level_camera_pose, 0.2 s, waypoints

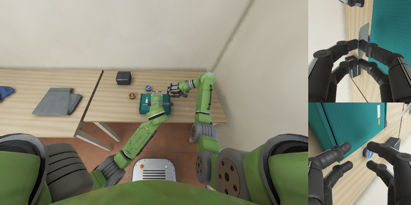R 118 586 480, -73 67 15, -65 -75 14, 24, tips 18 -20 147, 18 20 146, -18 20 147, -18 -20 147. L 17 540 412, 2 53 85, -2 85 -53, 0, tips 18 4 145, 18 -7 146, -18 -7 146, -18 4 145. Base. Head 0 56. Camera 725, 0 83 56, 100 0 0
R529647370427567515435425514024t500500500i500500500m500500500r500500500 L504635353502553585498585447000t500500500i500500500m500500500r500500500 B500500500 E500500

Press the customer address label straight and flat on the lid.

R529647370427567515435426514024i500501501 L504636353t500490495i500520489m500519490r500487494
